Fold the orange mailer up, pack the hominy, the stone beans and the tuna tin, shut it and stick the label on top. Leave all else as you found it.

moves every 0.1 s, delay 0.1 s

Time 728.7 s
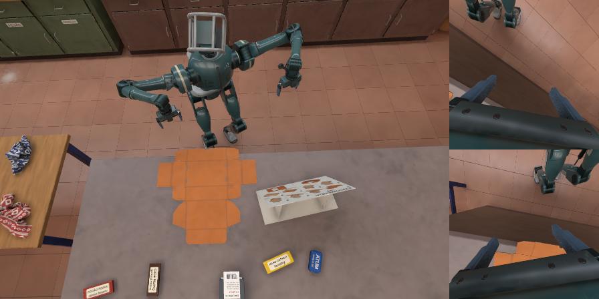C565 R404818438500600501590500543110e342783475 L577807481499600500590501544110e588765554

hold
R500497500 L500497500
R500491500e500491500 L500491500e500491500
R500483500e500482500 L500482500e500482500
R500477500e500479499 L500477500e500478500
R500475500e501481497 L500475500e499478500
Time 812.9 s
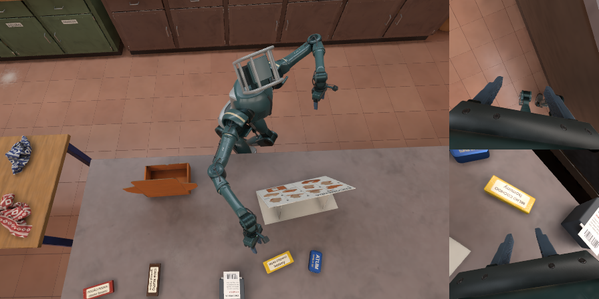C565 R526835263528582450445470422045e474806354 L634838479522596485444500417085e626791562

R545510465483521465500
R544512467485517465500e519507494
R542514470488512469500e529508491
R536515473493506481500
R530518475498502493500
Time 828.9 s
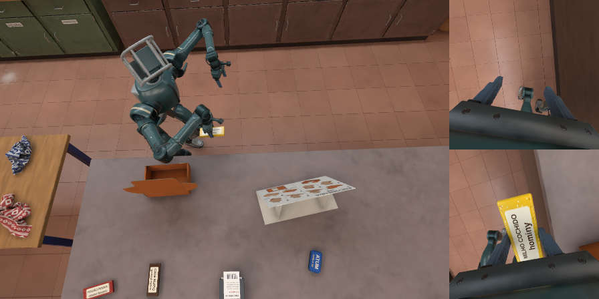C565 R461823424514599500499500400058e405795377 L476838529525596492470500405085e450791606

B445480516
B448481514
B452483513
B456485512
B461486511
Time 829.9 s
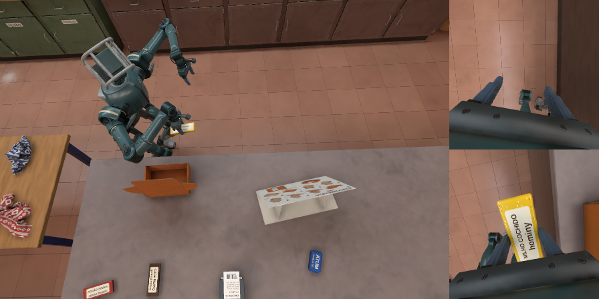C565 R418823430514599501508500400058e365795378 L424838536526596494478500402085e388791610

B490496503
B495498502
hold
hold
hold
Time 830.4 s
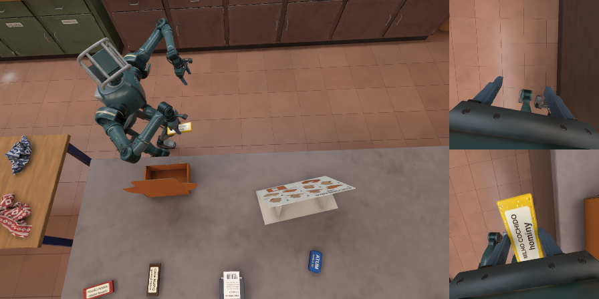C565 R415823430514599501509500400058e361795378 L420838536526596495479500402085e381791610

hold
hold
R499499496
R493498473
R486497448500501500500
R482498437500501501500
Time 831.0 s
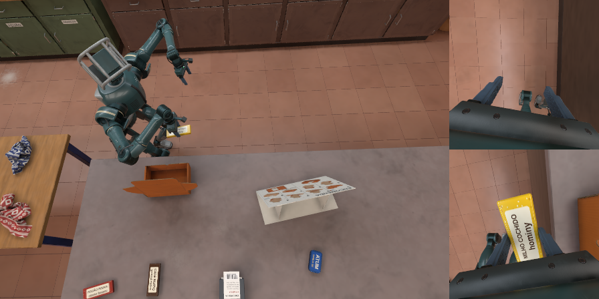C565 R413823422514599501509500400058e358796375 L420838536526597494479500402085e381791610

R482498437
R483499437499501501500
R484500437
R484501437499501501500
R484502437
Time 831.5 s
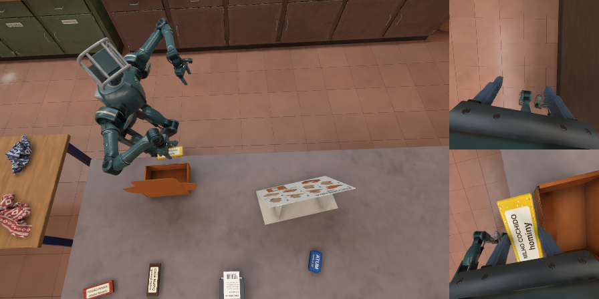C565 R404823387513599502508501400058e336802364 L420838536526596494479500402085e381791610

R485505437
R487510441499501501500e480504496
R493523463499501503500e488504498
R498536486499500505500e495506499
R501541497499500506500
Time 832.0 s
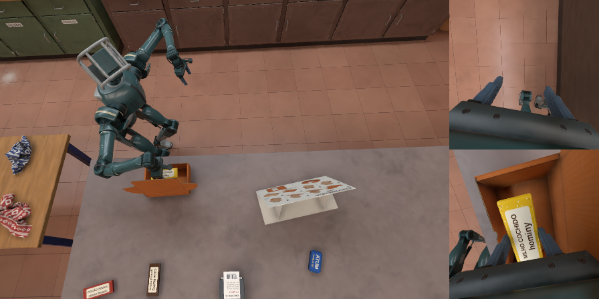C565 R398831360509600501507501400058e324805361 L419838536526596495479500402085e381791610

R500540500499500505500
R500537501500500505500
R500532500500500504500
R500524500
R500515501500500501517
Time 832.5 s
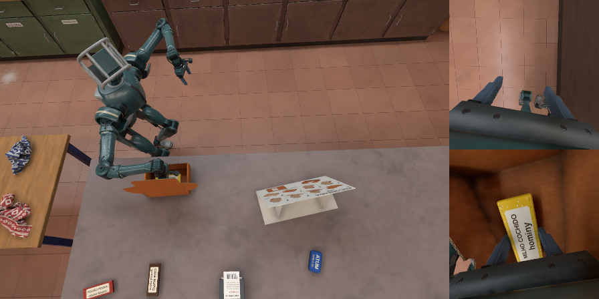C565 R398852360500600500507500400058e325810360 L420838536526596495479500402085e381791610

R500506501500500500500
R500503500
hold
hold
hold
R499476501500500497500
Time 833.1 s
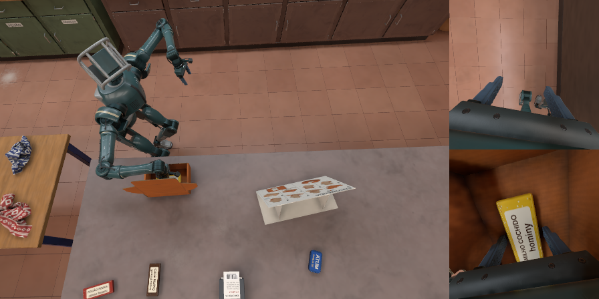C565 R398854360500600500507500400075e324811360 L420838536526596495479500402085e381791610

R498453503500500494500
R498444504500500493500
R494449504500502494500
R473464506496508497500
R453481509492514499500
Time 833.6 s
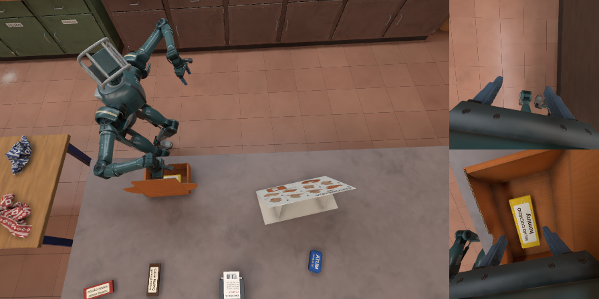C565 R396832361510600500506499400075e323807360 L420838536526597495479500402085e381791610

R465493506494510499500
R488499502498504500500
hold
Re504504499
R500501500500500501460
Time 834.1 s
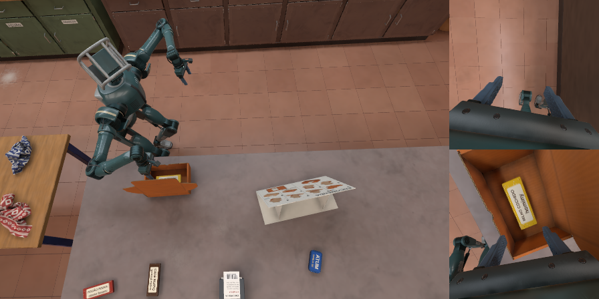C565 R383827364510599490492491401075e312808360 L420838536526597495479500402085e381791610

R497500500500500500460
R494499499499501500460
R492499499499502500460
R492499499499503500468
R492499499498503500500
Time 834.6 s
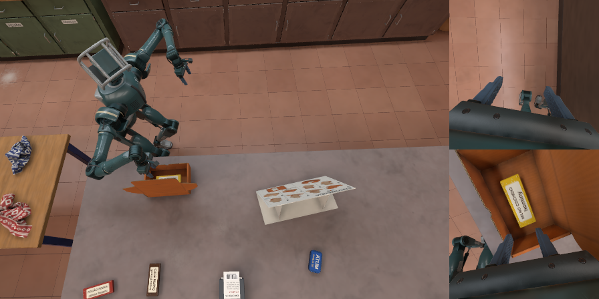C565 R381827363510599489490490401043e311809360 L420838536526596495479500402085e381791610

R492499499498502500500
R492499499499502499500
R492499499499503499500
R492499499498502500500
R492499499499502500500
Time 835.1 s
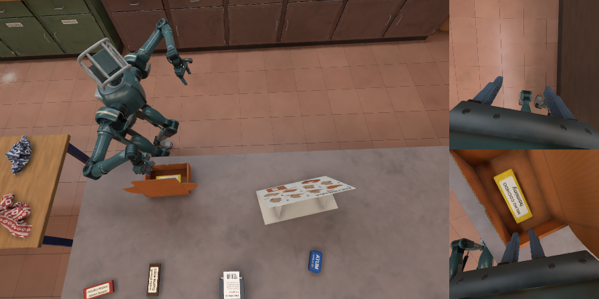C565 R376826363510599486485488402020e307809360 L420838536526596495479500402085e381791610

R491500499500503500500
R491500499499503500500
R492499499498502500500
R492498499498502500500e492498502
R492498499499502500500e493499501
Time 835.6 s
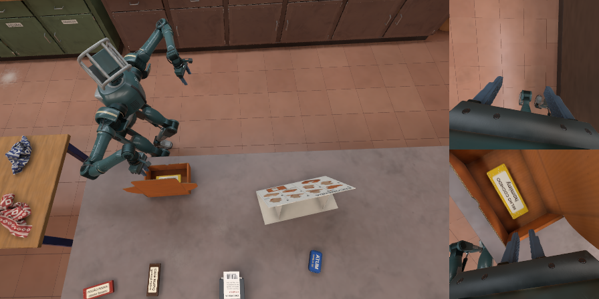C565 R371826362510598483480485403020e302809361 L420838536526596495479500402085e381791610

R492499499499502500500e493500502
R480498491496506499500e470483508 Le499500500
R458496478491513498500e440467521
R438493462486519496500e418451538
R431489449482523495500e416447549
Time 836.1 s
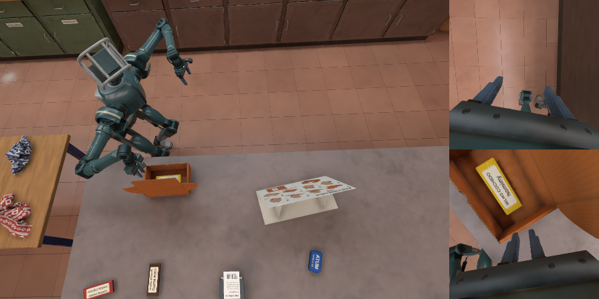C565 R364827359509597480472483405020e293808363 L420838536526597494479500402085e381791610

R441492444483521494500e441467544
R457501442486518493500e467492528
R466505438487518493500e480501516
R470506436487518492500e490503508
R476507435487516490500e497507501
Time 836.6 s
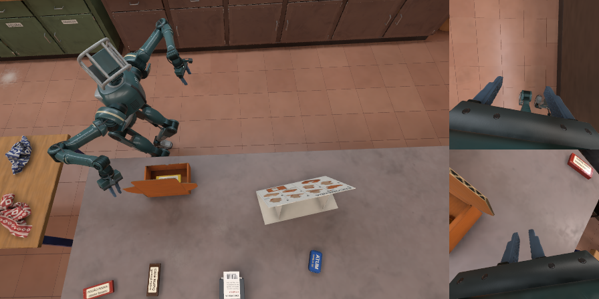C565 R334825325506585447433464435020e263793382 L420838536526596494479500402085e381791610

R482509434487515490500
R487511434487515489500
R492512435487514489500
R497512437487513488500
R502514439488513488500
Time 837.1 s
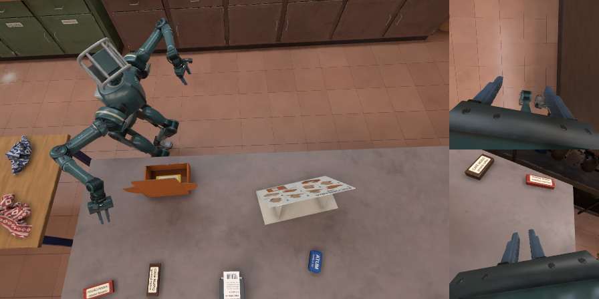C565 R327830292504571429413468462020e267797378 L420838536526596494479500402085e381791610

R506515441488512488500e530518477
R510515444488510488500e533519478
R515515447488509488500e539519478
R519517451488508488500
R523517456489508488500
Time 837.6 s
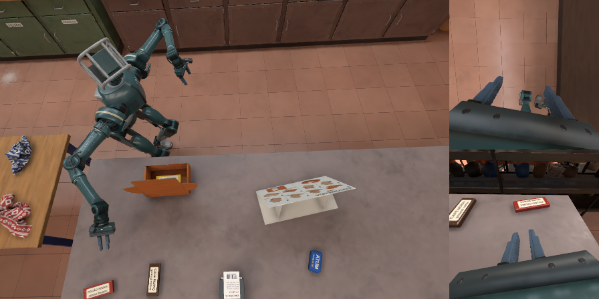C565 R330836260501553415402484488020e284806366 L419838536526596494479500402085e381791610

R526517461490507488500
R523513473492505491500
R513507489
R505502498
hold
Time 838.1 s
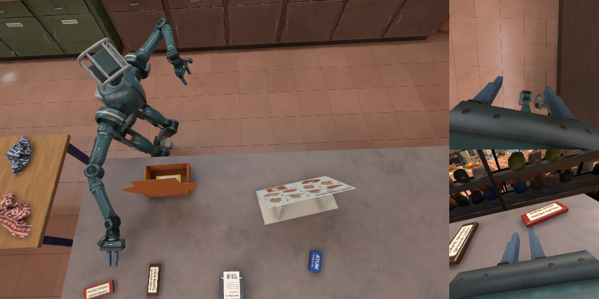C565 R339843243499539408400500501020e306814360 L420838536526596495479500402085e381791610

hold
hold
hold
R501500500
hold
hold
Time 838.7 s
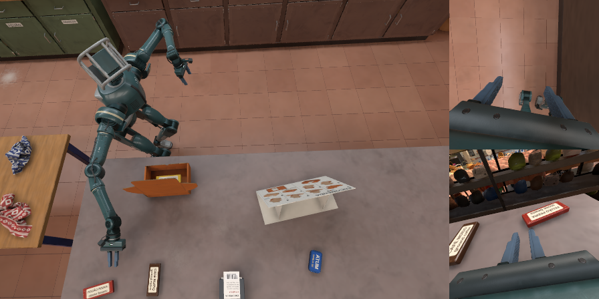C565 R340843243499539408400500501020e307814360 L420838536526596495479500402085e381791610

hold
B501498500
B502493500
B504486500
B505479500
B506473500
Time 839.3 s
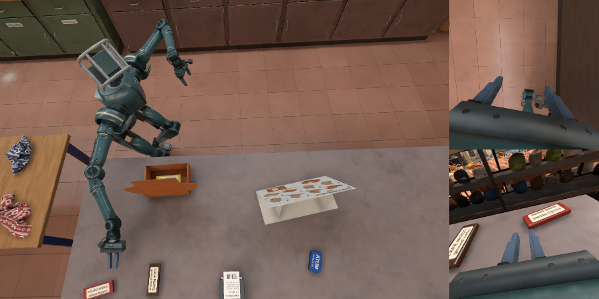C565 R340842239499539408400500501020e307814354 L420838532526596494479500402085e381791604

B507469501
R500501500 B508468501
B508469500
B507472500
B506476500
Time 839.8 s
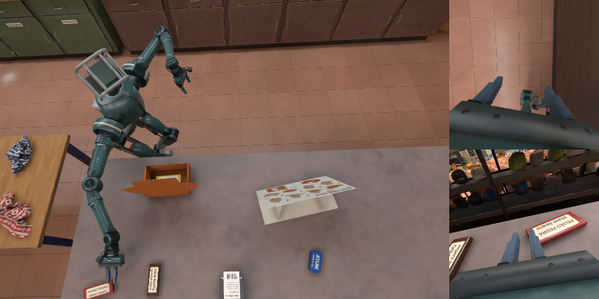C565 R341843221499539408400500500020e308814337 L420838515526596495479500402085e382791587

B504482500
B503489500
hold
hold
hold
